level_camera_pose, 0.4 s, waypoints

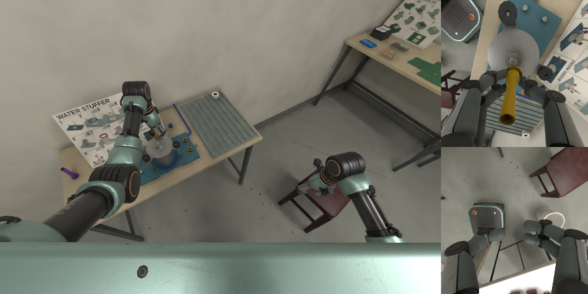R 346 684 227, -1 100 1, 100 0 7, 26, tips 0 -22 130, 12 21 131, -12 21 131. L -282 641 481, 0 100 1, -77 -1 63, 11, tips 0 14 145, 12 -18 147, -12 -10 145. Base. Head 0 57. Camera 1654, 0 84 54, 100 0 0
R587671307499600501600500507026t500500500i500500500m500500500 L430660370500600501423499563011t500500500i500500500m500500500 B500500500 E500500

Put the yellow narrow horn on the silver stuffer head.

R587671307500600501600500507026t500499501 L429663370500600501423500563000t500489496i500514495m500503499
